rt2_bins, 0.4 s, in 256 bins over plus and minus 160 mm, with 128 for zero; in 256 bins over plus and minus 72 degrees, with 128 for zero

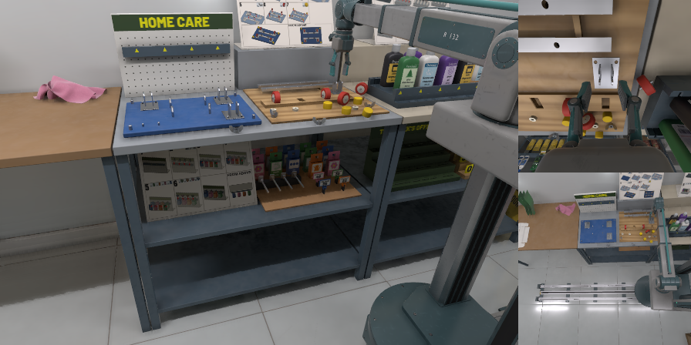R 73 -754 891, 1 0 -100, -100 -6 -1, 45. Base. Camera 744 518 1202, -23 -84 -49, -97 25 1

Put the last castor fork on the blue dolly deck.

0 127 128 124 128 128 128 134 128 128 128
